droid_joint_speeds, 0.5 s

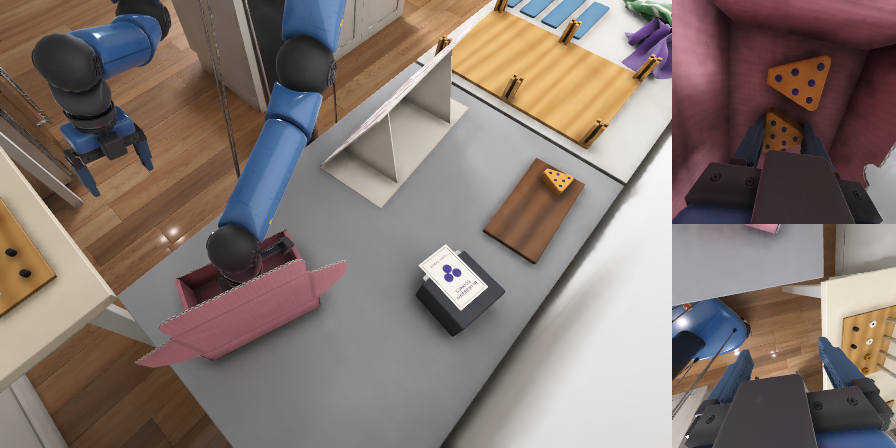R joints -16 2 118 -10 -111 -47, 449 -150 190, 18 -12 -98, 83 -52 22, 94. L joints -10 27 52 3 -76 -43, 584 117 20, 4 -5 -100, -79 -62 0, 50. Torso joints 802. Base. Camera 764 327 748, -46 -9 -89, -19 98 0

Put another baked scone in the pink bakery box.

[0.00, 0.00, 0.00, 0.00, 0.00, 0.00, 0.00, 0.00, 0.00, 0.00, 0.00, 0.00, -0.01, 0.23, 0.000, 0.000, 0.000, 0.000]
